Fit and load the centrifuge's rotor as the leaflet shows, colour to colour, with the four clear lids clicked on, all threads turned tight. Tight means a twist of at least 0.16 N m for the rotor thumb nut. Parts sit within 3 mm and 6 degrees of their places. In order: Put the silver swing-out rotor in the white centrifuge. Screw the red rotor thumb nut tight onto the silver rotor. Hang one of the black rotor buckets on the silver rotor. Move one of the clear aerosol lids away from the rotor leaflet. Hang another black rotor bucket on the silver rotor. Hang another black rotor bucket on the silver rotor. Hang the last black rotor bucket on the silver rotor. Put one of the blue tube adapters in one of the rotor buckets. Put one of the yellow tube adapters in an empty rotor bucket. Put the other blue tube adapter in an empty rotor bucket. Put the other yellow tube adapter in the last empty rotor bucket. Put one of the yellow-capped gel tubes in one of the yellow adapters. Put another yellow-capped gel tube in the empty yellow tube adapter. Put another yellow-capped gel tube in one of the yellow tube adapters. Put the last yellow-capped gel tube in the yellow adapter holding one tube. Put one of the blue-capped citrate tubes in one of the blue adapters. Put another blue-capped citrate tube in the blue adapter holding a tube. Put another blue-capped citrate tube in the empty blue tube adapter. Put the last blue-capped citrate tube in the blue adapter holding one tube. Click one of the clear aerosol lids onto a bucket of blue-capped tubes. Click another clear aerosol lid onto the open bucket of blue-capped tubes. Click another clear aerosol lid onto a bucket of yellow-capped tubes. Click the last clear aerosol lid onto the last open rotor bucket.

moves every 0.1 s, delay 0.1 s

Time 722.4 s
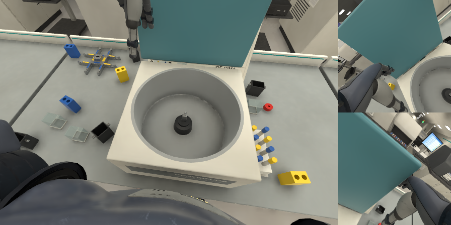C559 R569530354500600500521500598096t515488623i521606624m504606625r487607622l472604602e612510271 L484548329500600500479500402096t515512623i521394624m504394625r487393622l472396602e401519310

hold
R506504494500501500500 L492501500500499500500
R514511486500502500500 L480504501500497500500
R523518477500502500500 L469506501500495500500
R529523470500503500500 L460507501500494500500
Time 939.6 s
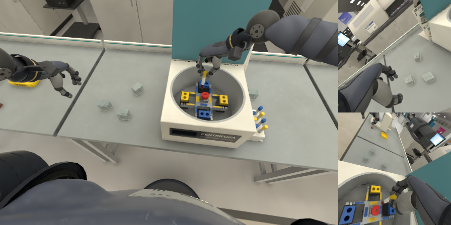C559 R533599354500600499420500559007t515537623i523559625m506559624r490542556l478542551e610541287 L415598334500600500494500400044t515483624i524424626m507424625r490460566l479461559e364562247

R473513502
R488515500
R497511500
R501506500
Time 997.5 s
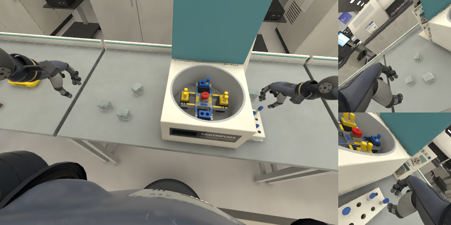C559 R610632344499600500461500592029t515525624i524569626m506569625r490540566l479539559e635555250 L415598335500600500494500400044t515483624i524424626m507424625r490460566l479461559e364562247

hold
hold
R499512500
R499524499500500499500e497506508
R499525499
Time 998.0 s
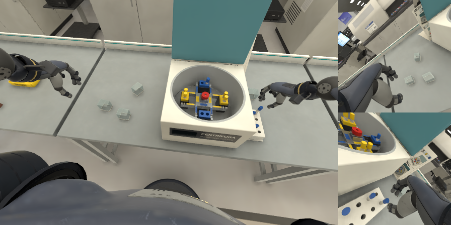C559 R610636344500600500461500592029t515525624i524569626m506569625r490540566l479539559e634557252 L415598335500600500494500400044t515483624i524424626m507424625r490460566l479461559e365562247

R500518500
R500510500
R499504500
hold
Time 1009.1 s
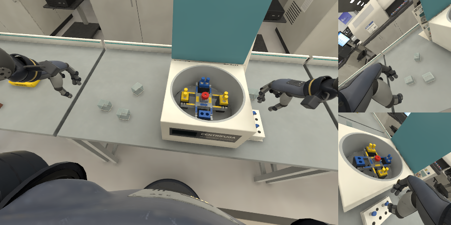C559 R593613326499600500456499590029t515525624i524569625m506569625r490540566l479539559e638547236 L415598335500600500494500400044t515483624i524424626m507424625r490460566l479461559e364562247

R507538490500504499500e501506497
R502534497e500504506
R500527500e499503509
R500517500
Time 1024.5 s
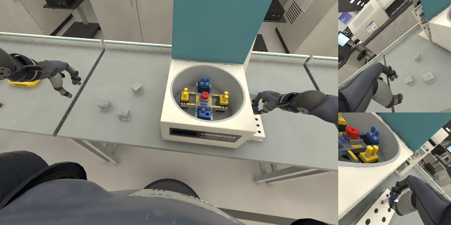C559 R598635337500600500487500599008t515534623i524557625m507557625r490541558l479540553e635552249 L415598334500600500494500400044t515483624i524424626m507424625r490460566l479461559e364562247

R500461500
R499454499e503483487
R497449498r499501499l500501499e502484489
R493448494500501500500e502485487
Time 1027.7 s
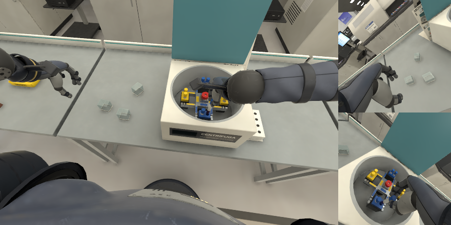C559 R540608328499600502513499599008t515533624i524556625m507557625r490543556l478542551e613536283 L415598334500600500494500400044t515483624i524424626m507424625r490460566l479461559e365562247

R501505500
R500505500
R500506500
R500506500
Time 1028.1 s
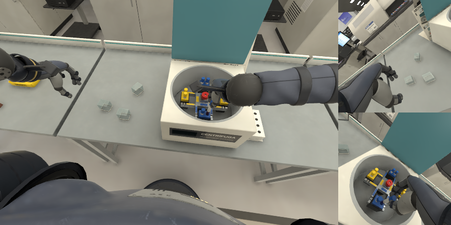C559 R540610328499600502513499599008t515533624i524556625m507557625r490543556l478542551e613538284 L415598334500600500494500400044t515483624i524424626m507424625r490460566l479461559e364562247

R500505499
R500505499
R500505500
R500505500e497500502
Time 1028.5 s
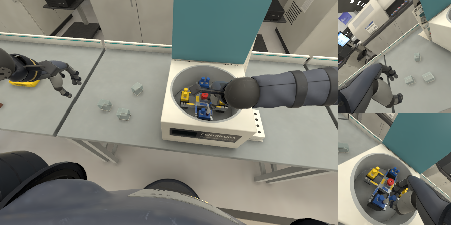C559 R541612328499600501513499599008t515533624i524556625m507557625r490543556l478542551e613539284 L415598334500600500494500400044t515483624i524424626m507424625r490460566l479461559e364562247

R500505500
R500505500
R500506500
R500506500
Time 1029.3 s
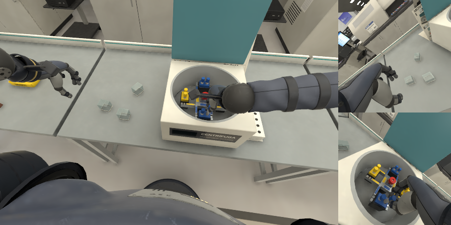C559 R540617328499600501513499599008t515533624i524556625m507557625r490543556l478542551e612542285 L415598334500600500494500400044t515483624i524424626m507424625r490460566l479461559e365562247

R500505499
R500505500
R500506500
R500506500
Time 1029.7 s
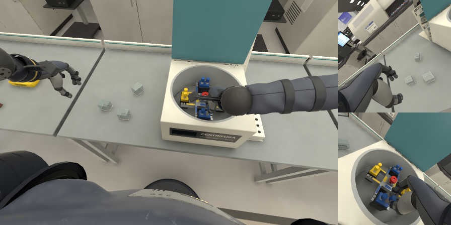C559 R540620328499600502513499599008t515533624i524556625m507557625r490543556l478542551e612543285 L415598334500600500494500400044t515483624i524424626m507424625r490460566l479461559e364562247

R501505500
R501505500
R500505500
R500506500
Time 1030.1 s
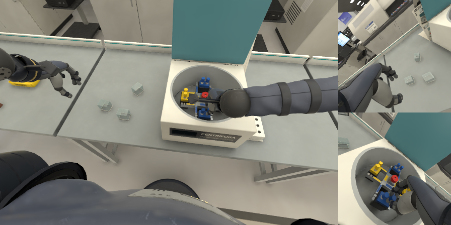C559 R541622328499600502513499599008t515533624i524556625m507557625r490543556l478542551e612545286 L415598334500600500494500400044t515483624i524424626m507424625r490460566l479461559e364562247

R500506500
R500505500t501510497
hold
Rt501511497
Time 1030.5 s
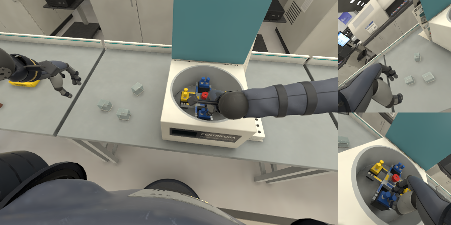C559 R540624328499600502513498599008t515534624i524556625m507557625r490543556l478542551e612547286 L415598335500600500494500400044t515483624i524424626m507424625r490460566l479461559e365562247

Rt501512496i499496498m499493497
Rt501514496
Rt500510497i499496499m499494498
R500500499t500503499i500499500m500498499e499495501
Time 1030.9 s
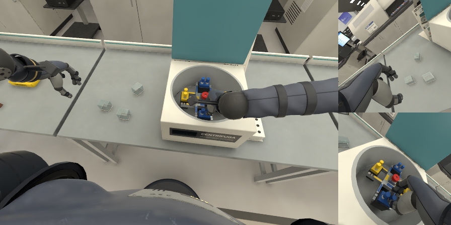C559 R540624328499600502513498599008t515534624i524557625m506557625r490543556l478542551e612547286 L415598335500600500494500400044t515483624i524424626m507424625r490460566l479461559e365562247

R500499499t500499500i500501500m501501500e498496501
R500498500t500497500i500502500m501502500
R500495500t500497500i500503500m500503500
R500487500t500496500i500504500m500504500
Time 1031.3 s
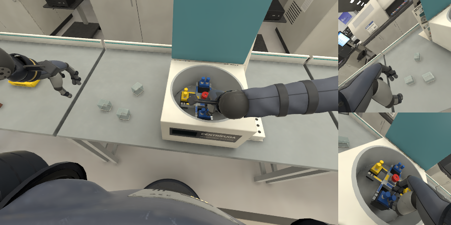C559 R540623328499600502513499599012t515532624i524559625m507559626r490543556l478542551e611545286 L415598334500600500494500400044t515483624i524424626m507424625r490460566l479461559e365562247

R502480501t500489500i500512500m500513499r500499504l500498504
R513477506500501500500t500481500i500520500m500520499r500499503l500499503
R526478511500501501500t500482500i500520500m500520500r500498506l501498506
R537479517500501502500t500489500r500499504e525487470
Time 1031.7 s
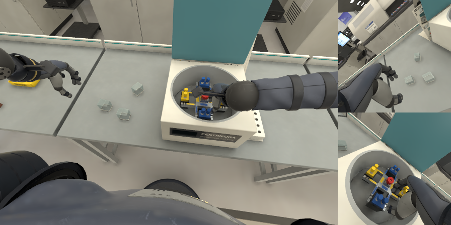C559 R544615329499600502514499599043t515517624i524575625m507576625r490542559l478540554e614541283 L415598334500600500494500400044t515483624i524424626m507424625r490460566l479461559e365562247

R544482520500501503500l500500503e526489466
R546485521500501503500r500500502l500500502e523493467
R546488523501501502500r500500502e519498471
R545493526501501502500m499500500r500500502e513499478
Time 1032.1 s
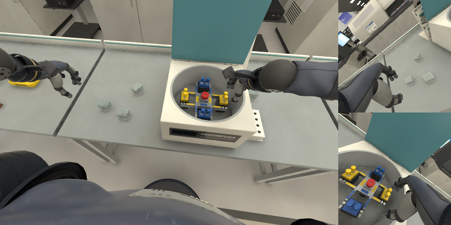C559 R563608338495600502516499599059t515510624i524583625m507584625r490541563l478539558e624537270 L415598335500600500494500400044t515483624i524424626m507424625r490460566l479461559e364562247

R544497528500502503500r500500502l501500501
R544501529500502503500
R543506530501502503500
R541510530501502503500
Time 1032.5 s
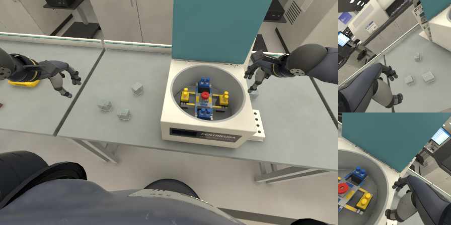C559 R582607351491600502518500598059t515510624i524584625m506584625r490541565l479539559e629538262 L415598334500600500494500400044t515483624i524424626m507424625r490460566l479461559e365562247

R540513530
R540517530501501502500e495507511
R539520529e493509514
R538521528501500502500
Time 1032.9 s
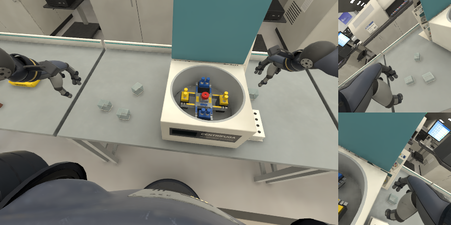C559 R600613364487599503520500598059t515510624i524584625m506584625r490541566l479539559e628542265 L415598335500600500494500400044t515483624i524424626m507424625r490460566l479461559e364562247

R537525527500499502500
R535529526500499502500
R530533523
R520537515501500501500
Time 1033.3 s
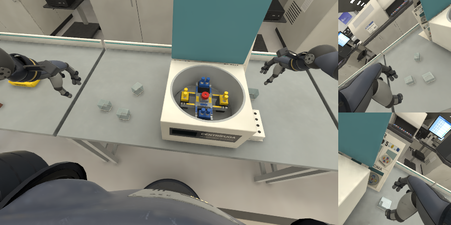C559 R616625376484599503519501598059t515510624i524584625m506584625r490541566l479539559e623551273 L415598334500600500494500400044t515483624i524424626m507424625r490460566l479461559e364562247

R509539507
R502533502
R499523500
R499513500
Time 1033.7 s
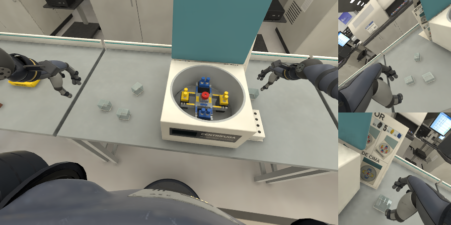C559 R620639379483598503519500598059t515510624i524584625m506584625r490541566l479539559e618564278 L415598334500600500494500400044t515483624i524424626m507424625r490460566l479461559e364562247

R500505500
hold
hold
hold
R497512499
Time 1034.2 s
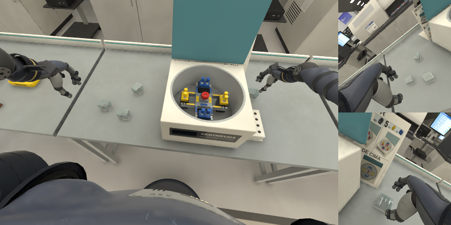C559 R619642379483598503519500598059t515510624i524584625m506584625r490541566l479539559e617566279 L415598334500600500494500400044t515483624i524424626m507424625r490460566l479461559e364562247

R495523499500500499500
R495525500e491513506
R496520501e491510506
R498516500
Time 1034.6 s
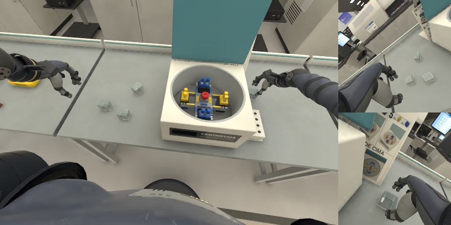C559 R618650378484599503519500598059t515510624i524584625m506584625r490541566l479539559e614570280 L415598334500600500494500400044t515483624i524424626m507424625r490460566l479461559e364562247

R498512500
R499507500
R499504500
hold
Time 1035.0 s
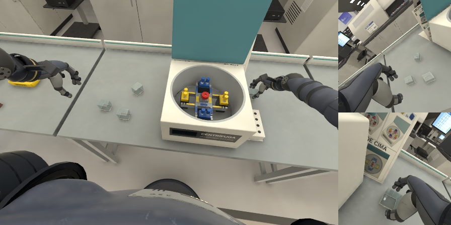C559 R617655378484599503519500598059t515510624i524584625m506584625r490541566l479539559e612574282 L415598334500600500494500400044t515483624i524424626m507424625r490460566l479461559e364562247

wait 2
R500500500t500509500i500491500m500492500
R501501500499500501500t500513500i500488500m500488500
Rt500512500i500488500m500488500
R500501500500500500500t500510500i500489500m500489500
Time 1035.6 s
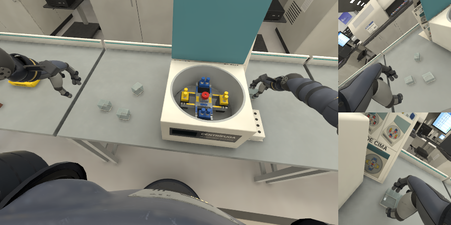C559 R617655379483599503519500598045t515517624i524576625m506577625r490541566l479539559e611574282 L415598334500600500494500400044t515483624i524424626m507424625r490460566l479461559e364562247

R500500500t500498500i499500500m500499500
Rt501507498i499498499m500498498r500500499l500500499
Rt501517496i499495498m500495497r500500497l500500497
Rt502522495i499491498m500491497
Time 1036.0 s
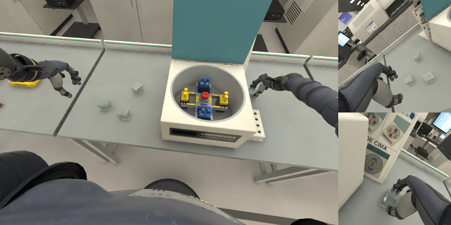C559 R617655379483599503519500598037t515520624i523572625m506572625r490541565l479539559e611575282 L415598334500600500494500400044t515483624i524424626m507424625r490460566l479461559e365562247

Rt501519495r500500497l501500497
Rt501520495i499489498m500489497r500500497
R500499500l501501498
R500492500r500500497l500501498
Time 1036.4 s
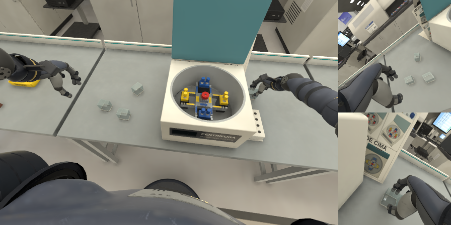C559 R617656379483599503519500598035t515522624i523572625m506572625r490540561l479539556e611575282 L415598334500600500494500400044t515483624i524424626m507424625r490460566l479461559e364562247

R500483500l500500498
R501472500r500501497l500500498
R500463499
R499455499e515468492
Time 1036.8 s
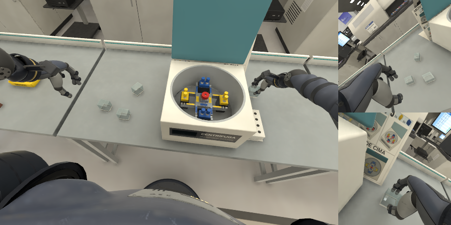C559 R617649379483599503519500598035t515522624i524571625m507572625r490541558l479540553e614570280 L415598334500600500494500400044t515483624i524424626m507424625r490460566l479461559e364562247

R497451497t502520495r500501499l500501499e515465490
R493451493e515465489
R488453488500499500500
R482456483r499501499l500501499
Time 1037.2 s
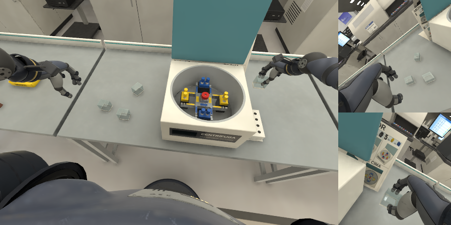C559 R616629377483599503519500598035t515522624i524571625m507572625r490542557l478541552e621555276 L415598334500600500494500400044t515483624i524424626m507424625r490460566l479461559e364562247

R477460479499498500500
R474465475
R471468473
R467473472500498501500e508481481
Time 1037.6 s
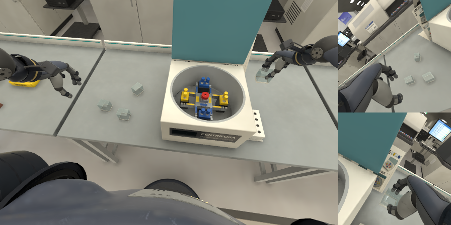C559 R606611368484599503517500599035t515522624i524571625m506572625r490543556l478542551e627543267 L415598334500600500494500400044t515483624i524424626m507424625r490460566l479461559e364562247

R464476472
R461480473
R459484474499499500500
R457490475
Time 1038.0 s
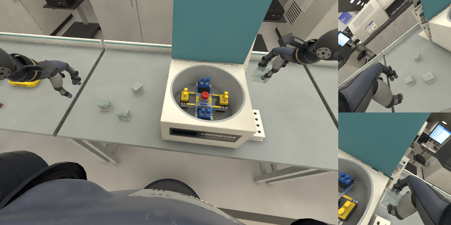C559 R591600356483599503515499599035t515522624i524571625m506572625r490543556l478542551e630536259 L415598334500600500494500400044t515483624i524424626m507424625r490460566l479461559e364562247

R455493476
R455497476e495492507
R455499476e493492511
R454502477e491494516
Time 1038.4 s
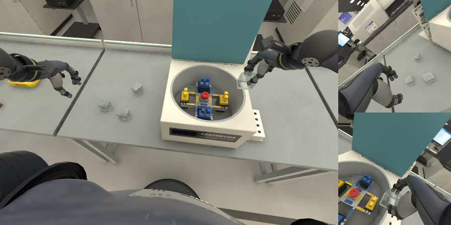C559 R572596345484599503515500599035t515522624i524571625m507572625r490543556l478542551e629533260 L415598334500600500494500400044t515483624i524424626m507424625r490460566l479461559e364562247

R454506477500499501500e488497520
R455509478e485497523
R457511478499499500500e483500526
R461514480499499500500e482504527
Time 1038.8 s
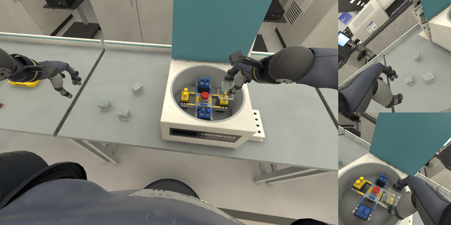C559 R552599335483599503514500599035t515522624i524571625m507572625r490543556l478542551e624531268 L415598334500600500494500400044t515483624i524424626m507424625r490460566l479461559e364562247

R467515484e482506525
R481517490e488509517
R493518496e495511509
R500513499
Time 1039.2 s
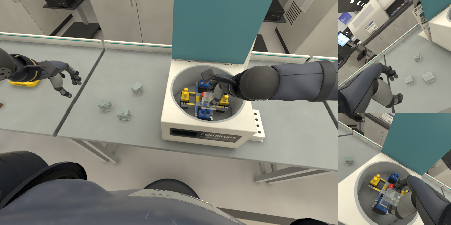C559 R538605328483599502513500599035t515522624i524571625m507572625r490543556l478542551e617534278 L415598334500600500494500400044t515483624i524424626m507424625r490460566l479461559e365562247

R501506500
hold
hold
hold
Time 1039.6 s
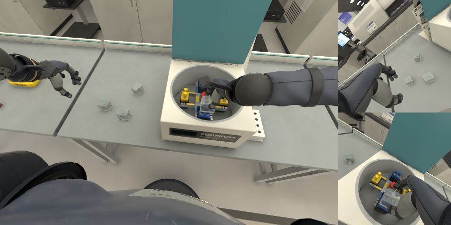C559 R538609328483599502513501599035t515522624i524571625m507572625r490543556l478542551e617536280 L415598334500600500494500400044t515483624i524424626m507424625r490460566l479461559e364562247

hold
hold
R500501500
R500503500
R500504500
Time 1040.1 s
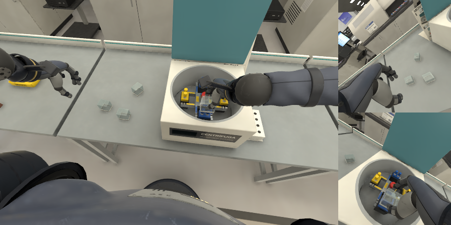C559 R538609328483599502513501599035t515522624i524571625m507572625r490543556l478542551e617536280 L415598334500600500494500400044t515483624i524424626m507424625r490460566l479461559e364562247

R499504501
R499504500
R500505500500501500500
R500505500
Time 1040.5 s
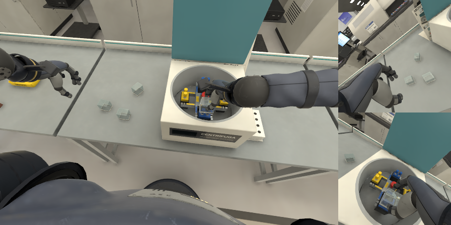C559 R537611328483599502513501599035t515522624i524571625m507572625r490543556l478542551e616538280 L415598334500600500494500400044t515483624i524424626m507424625r490460566l479461559e364562247

R500505500
R500506500
R500506500
R500506499
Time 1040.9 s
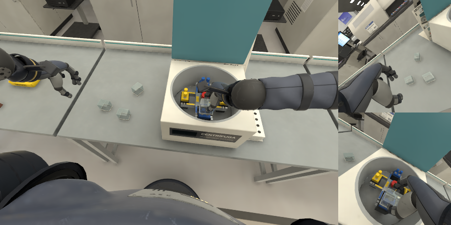C559 R537614328483599502514501599035t515522624i524571625m507572625r490543556l478542551e616540281 L415598334500600500494500400044t515483624i524424626m507424625r490460566l479461559e365562247

R500505499
R501505500
R501506500
R500506500
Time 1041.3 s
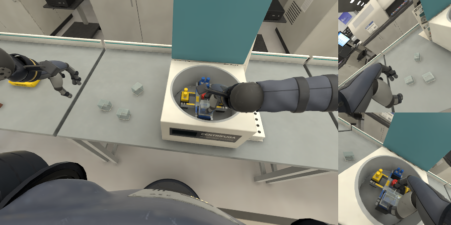C559 R538616328483599502514501599035t515522624i524571625m507572625r490543556l478542551e616541281 L415598334500600500494500400044t515483624i524424626m507424625r490460566l479461559e365562247

R500505500
R500505500
R500506500e498501502
R500506499
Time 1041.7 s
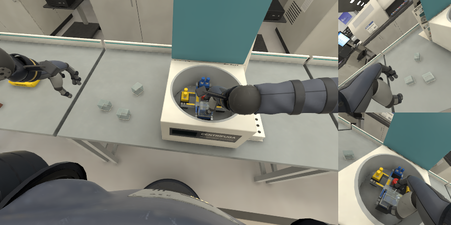C559 R538619328483599502514501599035t515522624i524571625m507572625r490543556l478542551e616543282 L415598334500600500494500400044t515483624i524424626m507424625r490460566l479461559e364562247

R500505500
R500505500
R501505500
R501506500
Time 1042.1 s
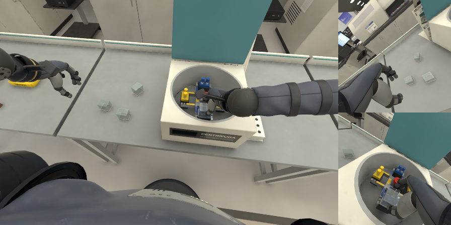C559 R537621328483599502514501599035t515522624i524571625m507572625r490543556l478542551e615544282 L415598334500600500494500400044t515483624i524424626m507424625r490460566l479461559e365562247

R501505500
hold
R500502499
hold
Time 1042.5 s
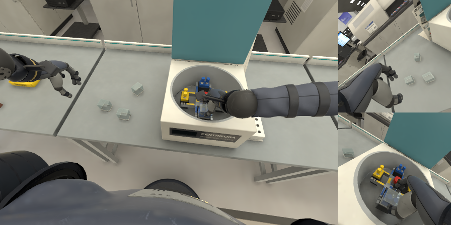C559 R538622328483599502514500599035t515522624i524571625m507571625r490543556l478542551e615545282 L415598335500600500494500400044t515483624i524424626m507424625r490460566l479461559e364562247

hold
hold
hold
hold
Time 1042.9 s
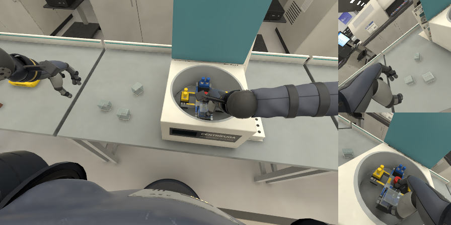C559 R538622328483598502514500599035t515522624i524571625m507571625r490543556l478542551e616545282 L415598335500600500494500400044t515483624i524424626m507424625r490460566l479461559e364562247

Rt501522495i500488498m499489497
R500504500t502528491i499485496m499485495
R500507500t502529491
R500510499t502530491
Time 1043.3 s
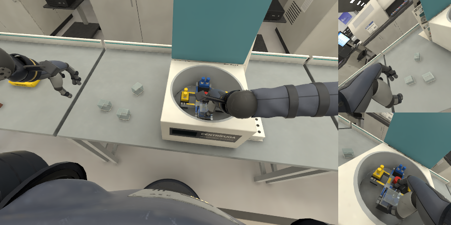C559 R538623329483598502514500599034t515522624i524571625m506571625r490543556l478542551e616546283 L415598335500600500494500400044t515483624i524424626m507424625r490460566l479461559e365562247

R501511499
R501513500
R501514500
R501514499
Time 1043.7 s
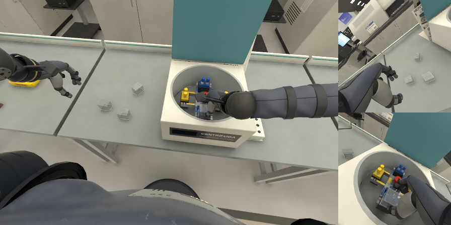C558 R538623329483598503514499599034t515521624i524570625m506570624r490543556l478542551e616547283 L415598335500600501494500400044t515483624i524424626m507424625r490460566l479461559e365562248

hold
hold
hold
hold
